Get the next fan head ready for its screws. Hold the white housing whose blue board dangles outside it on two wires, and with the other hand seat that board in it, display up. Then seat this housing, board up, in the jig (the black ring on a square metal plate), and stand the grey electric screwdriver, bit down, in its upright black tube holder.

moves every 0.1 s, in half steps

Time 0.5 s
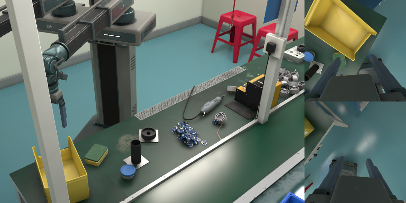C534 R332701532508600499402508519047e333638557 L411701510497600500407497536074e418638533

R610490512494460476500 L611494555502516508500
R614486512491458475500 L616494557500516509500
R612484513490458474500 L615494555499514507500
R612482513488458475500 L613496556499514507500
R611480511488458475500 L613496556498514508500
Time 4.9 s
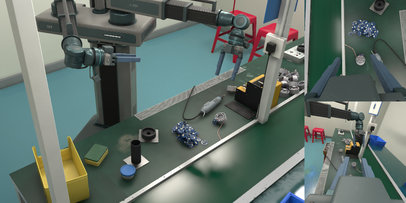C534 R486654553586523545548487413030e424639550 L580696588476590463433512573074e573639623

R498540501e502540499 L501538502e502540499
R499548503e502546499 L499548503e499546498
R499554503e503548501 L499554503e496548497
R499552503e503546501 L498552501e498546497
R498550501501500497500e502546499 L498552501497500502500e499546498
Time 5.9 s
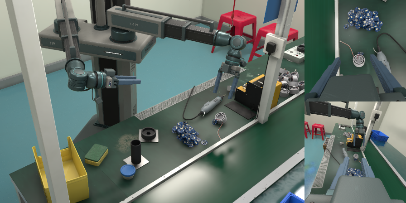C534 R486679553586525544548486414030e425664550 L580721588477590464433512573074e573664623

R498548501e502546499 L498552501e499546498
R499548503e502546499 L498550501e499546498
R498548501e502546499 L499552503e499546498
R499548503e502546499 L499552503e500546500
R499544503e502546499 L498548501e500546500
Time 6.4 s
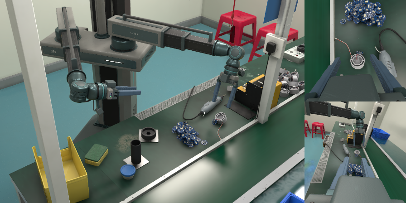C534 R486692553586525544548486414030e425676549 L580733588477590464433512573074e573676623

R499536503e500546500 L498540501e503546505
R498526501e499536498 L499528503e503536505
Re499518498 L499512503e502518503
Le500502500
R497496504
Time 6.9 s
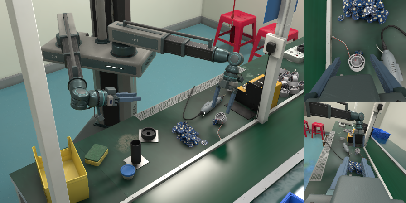C534 R486698553586523545548486413030e424683549 L580740588476590463433512573074e573683623

hold
hold
hold
R498504501e502506499 L498502501e500506500
R498518501e502522499 L498518501e500522500
R499534503e502538499 L499534503e500538500
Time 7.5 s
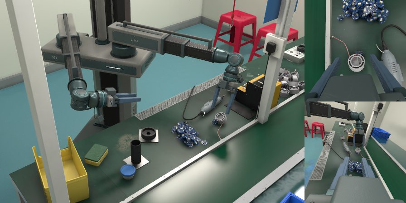C534 R486700553586523545548486413030e424685549 L580741588476590463433512573074e573685623

R499544503e502544499 L499544503e499544498
R499544503e502546499 L499544503e500546500
R498534501e502538499 L498534501e500538500
R498516501e502520499 Le500520500
L498500501
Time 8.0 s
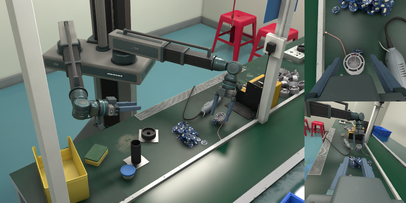C534 R486710553586523545548486413030e424695549 L580751588476590463433512573074e573695623

hold
hold
hold
L502496503
L505496502499502498500
L507498501
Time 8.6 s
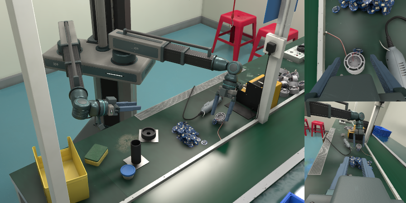C534 R486710553586523545548486413030e424695549 L581751588476590463433512573074e573695623

L505498502
hold
L501496502500500500460
L501496502500500500460
L499496503500500500460
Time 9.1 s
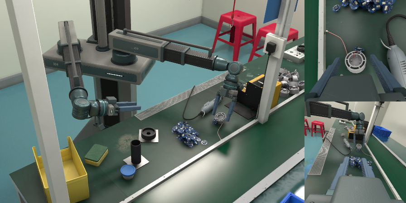C534 R486710553586523545548486413030e424695549 L582751588476590463433512574074e574695623

hold
L498496501499500498460
L498496501499500498460
L498496501500500500490
L498496501500500500490
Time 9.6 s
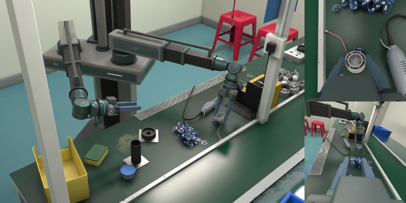C534 R486710553586523545548486413030e424695549 L582751588476590463433513574051e574695623

L498496501500500500490
hold
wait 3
R499492503 L498492501
R499478503e502482499 L498478501e502482499
R499462503e502466499 L499460503e503466498
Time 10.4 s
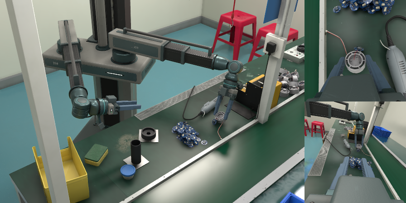C534 R486708553586523545548486413030e424693550 L582750588476590463433513574051e574693623

R498448501e501456497 L499448503e505456502
R498446501e501452497 L501444502e504452500
R498452501e502456499 L500452500e503456498
R499468503e502470499 L498466501e502470499
hold
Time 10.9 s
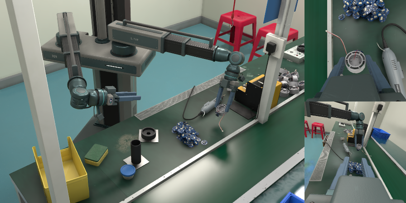C534 R486697553586523545548486413030e424682549 L582739588477590463433513574051e574682623

hold
hold
hold
R502498503 L482490496496500505500
R506500506 L462484489491498509500
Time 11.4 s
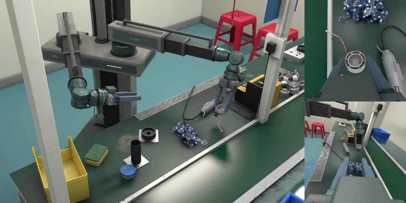C534 R487697553586523545548486414030e425682550 L580738587475589462433513573051e574682623

R511502508499500503500 L434474480486494517500
R515504510499500503500 L414466472484492520500
R516506512497500504500 L406460470481492524500
R515506510497500504500 L405456468482494526500
R517506509497500504500 L406454470482496526500
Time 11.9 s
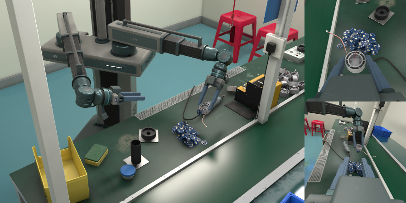C534 R491699555586527544549487414030e428682552 L558730579461576448427509567051e561682625

R517506509497500504500 L407452472482498526500
R517504511497500504500 L407450472483498528500
R516504512 L408448474485500527500
R515506510497500504500 L408448474486502528500
R515506510497500504500 L409446475486504528500
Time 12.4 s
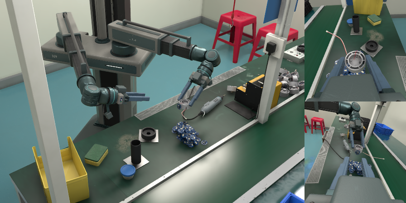C534 R495701557585530544549487414030e433682554 L536720572447559439425501566051e548682625

R517504509497500504500 L413446475488504527500
R515504510 L416446476489506525500
R512504509499500503500 L428452481489506522500
R508502507499500503500 L442460486492506518500
R506500506 L461472492496504514500
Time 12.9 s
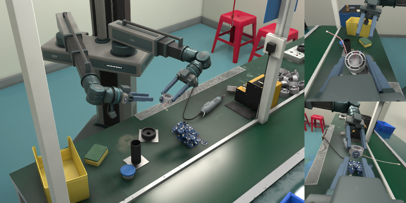C534 R499703559584533544550487414030e437682556 L515708566433540437429491570051e538682622

R502500503 L476480495498504508500
R502498503 L488488500497502504500
hold
hold
hold
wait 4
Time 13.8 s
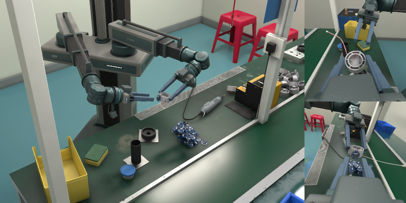C534 R500703559584533543550487414030e437682556 L513706566431538438430490571051e537682621

R502498503500498500492 L499496503
R507502505499496503500
R516504507500494504500
R519506510501492506500
R523506512501490506500
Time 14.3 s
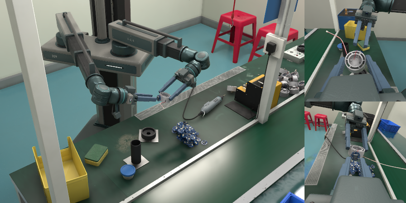C534 R502704560581535547553489416022e441682555 L513706566431537438430490571051e537682621

R521506513501492506500
R517506511500496504500
R513504511499500503500
R509502509
R504500507498500501500
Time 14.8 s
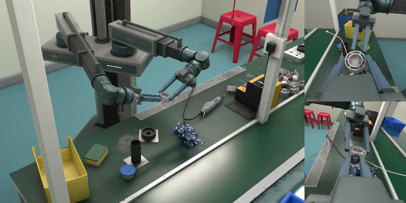C534 R507706563578538550557491418022e447682555 L513706566431537438430490571051e537682621

hold
hold
R498496501500500500478
hold
hold
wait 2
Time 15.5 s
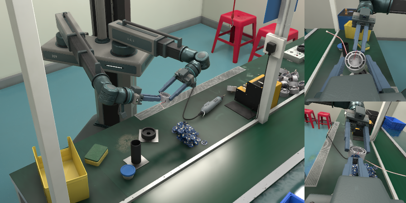C534 R507707563578538550557491418012e447682555 L513706566431537438430490571051e537682621

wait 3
R499506503497502504500 L499506503502500495500
R499516503496506509500 L499518503506500490500
R499530503493510516500 L499534503509500483500
R498540501488512520500 L499546503512500477500
R501544502488510523500 L499550503512500473500
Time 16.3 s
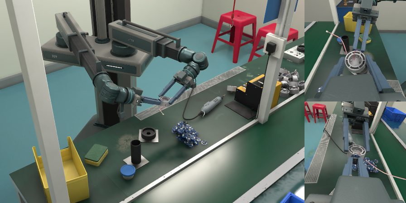C534 R507713563576548543553492415012e448682559 L513713566436548440429494571051e534682620

R501544502489508525500 L499548503512498473500
R501544502490506524500 L501546502513498474500
R501540502490504524500 L502544503515498473500
R502538503490502524500 L502544503515498473500
R505536504492500523500 L499540503513498474500
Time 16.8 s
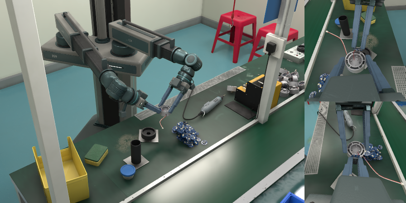C534 R508724563566567534550495413012e454682564 L514726566451569447428502569051e527682617

R506534506492500523500 L499538503513498474500
R508532507491500521500 L501536502513496474500
R511528508493498520500 L501532502513494474500
R513524507492496518500 L501530502513494474500
R514520508493496516500 L502526503511494475500
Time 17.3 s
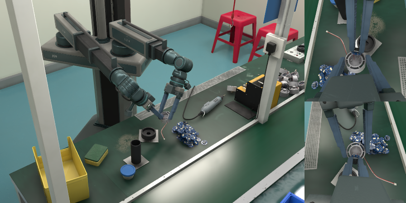C534 R511733564552580530552498414012e465682568 L514735566470584455427510568051e517682614

R515518510494494515500 L499520503511492478500
R512512509495494512500 L499514503511492483500
R511506508495494507500 L501510502508494486500
R506502506497496504500 L501504502507496492500
R503500505 L499502503504496495500
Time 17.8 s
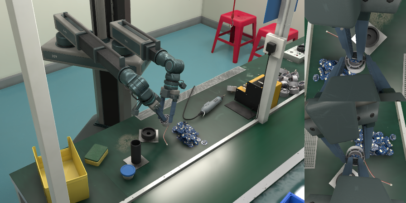C534 R514736566543586528556500417012e472682570 L515740566485591462425515564051e509682611

hold
hold
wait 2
R501496502498500501500
R502498503 L498494501
R502498503 L498494501498500501500
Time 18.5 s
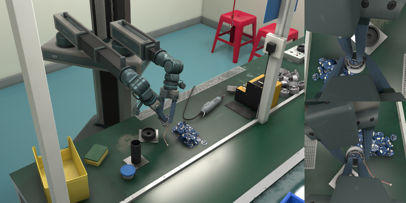C534 R515737567542586528556500417012e473682570 L515740566486592462424515564051e509682611

R502500503497500502500
R502502503 L499494503497500502500
R503500505497500502500 L498494501497500502500
L497494502
R499498503 L498494501498500501500
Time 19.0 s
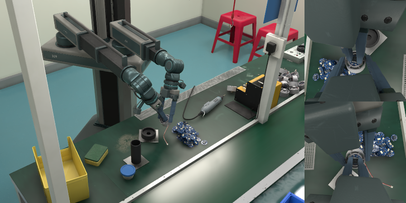C534 R515737567541587526556499417012e475682572 L514739566485591461424515563051e509682612

hold
hold
hold
R500496500500500500510
R500496500500500500504
hold
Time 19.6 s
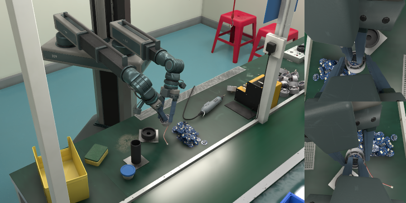C534 R516737567541588526556499417014e475682572 L514739566485590460424515563051e509682612

hold
hold
hold
hold
R497494502502500499500 L499498503502500499500
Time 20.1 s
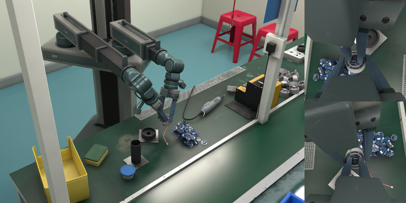C534 R516737567541588526556499417016e475682572 L514739566485590460424515563051e509682612

R496494500503500498500 L499500503503500496500
R495492498503500496500 L498500501503500496500
R495492498503500496500
L499498503502500499500
L499498503
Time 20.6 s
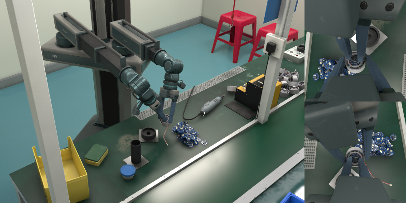C534 R515736566543586528556500417016e473682570 L514740566486591462424515564051e509682611

hold
R499496503500500500484
hold
hold
hold
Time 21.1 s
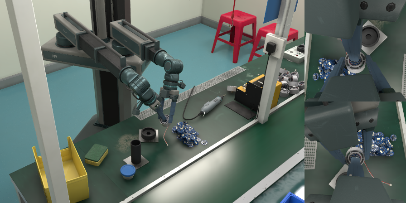C534 R515736567543586528556500417000e473682570 L514740566486592462424515564051e509682611

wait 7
R501496502
hold
hold
hold
R499498503 L498496501498500501500
R499498503498500501500 L498494501
R502500503497500502500 L499494503497500502500
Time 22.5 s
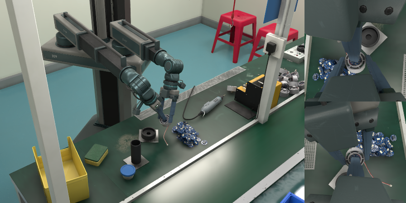C534 R515737567542586528556499417000e474682570 L514740566486591462424515564051e509682611

R503502505497500504500 L499492503497500502500
R503502505497500504500 L498492501497500502500
L498494501497500502500
hold
hold
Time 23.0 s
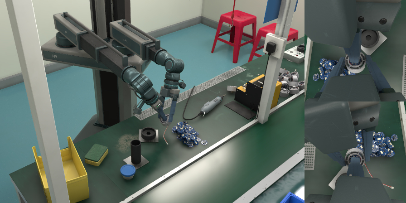C534 R516737567540588526556499417000e475682572 L514739566485590459424515563051e509682613

hold
hold
hold
R499498503498500501500
L498496501
hold
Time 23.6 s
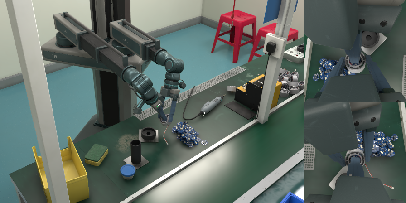C534 R516738567540588526556499417000e475682572 L514739566485590459424515563051e509682613

R500496500
hold
hold
R491490496504500495500 L499502503505500497500
R481482490510500490500 L499508503510500492500
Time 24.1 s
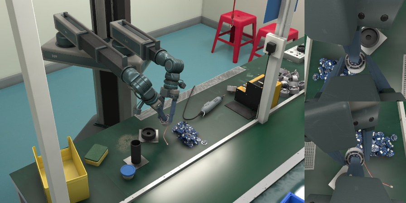C534 R515737567542587528556500417000e475682571 L514739566486591461424515563051e509682612

R465470478514506481500 L497508502511502491500
R457462469513512474500 L494504501509504495500
R453456464511518471500 L490498499503506501500
R454454466509520470540 L489494497498506505500
R446458473503524473540 L486490496497508511500
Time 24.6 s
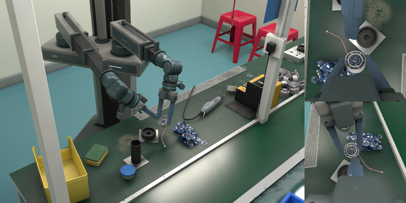C534 R504727558564571529544497410000e454682563 L513740566485593466427513567051e508682609

R437462482501530477540 L485488497496508514500
R430468493501534481540 L484486495496508514500
R424472503501534486540 L482486496495510516500
R421478510500536488540 L481484495495510516500
R418482513500536491540 L481482495495510516500
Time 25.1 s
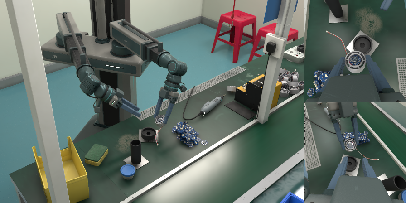C534 R485721557579561507514493401042e429682575 L508738564469588464432506573051e513682607

R417482516500538491540 L479480496495512516500
R416484517501538493531 L479478496495512519500
R417484519501538493500 L479476496494512517500
R417482519500536491500 L481474495494512517500
R417482519500536491500 L478474494493512516500
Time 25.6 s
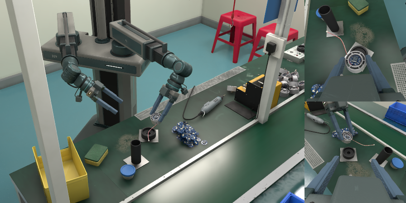C534 R465717560581556483483494402080e408682596 L504733562454581464439500579051e518682605

R416482517500536491500 L478472494491512517500
R414482518500536491500 L479470496491512517500
R415480520500536491500 L482470496491514517500
R417480519499538489500 L482470496491514517500
R417478519499536489500 L481468495491514517500
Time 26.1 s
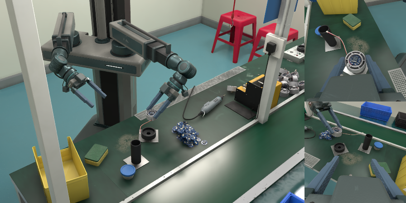C534 R441713565575548454449497414080e392682617 L498726560437569465449498586051e522682603

R426480516499532489500 L484470495492512514500
R439484513498526492500 L486474496492510511500
R456488508500518496500 L490482499495506507500
R472492507498512497500 L493488499496504505500
L496492500
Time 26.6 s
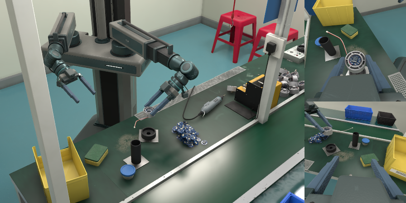C534 R429710567568544441434500425080e384682629 L496721559430562466456499590051e524682601

R497496502500502500500
hold
R499498503
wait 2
R498502501 L499502503
R498514501e500516500 L499514503e500516500
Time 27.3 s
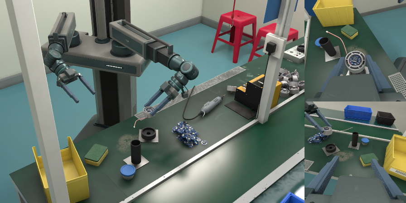C534 R429710567568544441434500425080e384682630 L496722559430562466456499590051e524682601

R498530501e500532500 L499530503e500532500
R499546503e502542499 L498546501e499542498
R499556503e503546496 L498556501e496546497
R498556501e503546496 L498556501e496546497
R500552500e501546497 L501552502e499546498
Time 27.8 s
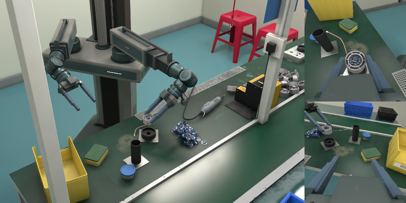C534 R429722567567545441434500425080e385693629 L495733559430563466456499590051e524693601

R498548501e502546499 L501550502e500546500
R499540503e499546503 L499540503e503546501
R498524501e497536504 L498526501e503536501
hold
hold
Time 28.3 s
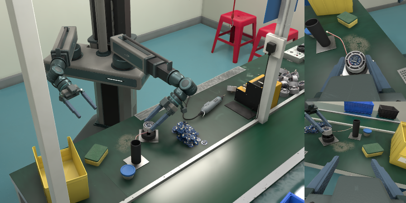C534 R429730567568544441434500425080e384703630 L496742559430562466456499590051e524703601

R499496503
hold
hold
L497496502
L495496503
hold
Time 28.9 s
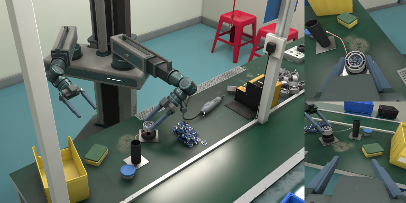C534 R429730567568544441434500425080e384702630 L495742559430562466456499590051e524702601

L497498502
hold
hold
hold
R498502501 L499502503
R498514501e500518500 L499514503e502518499
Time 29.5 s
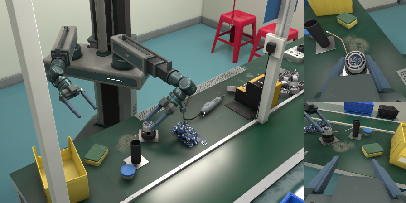C534 R429730567568544441434500425080e384703630 L495742560430562466456499590051e523703601

R499530503e500532500 L499530503e502532499
R499536503e500540500 L500536500e503540496
R498530501e500532500 L500530500e503532496
R498514501e500516500 Le501516497
L496506497
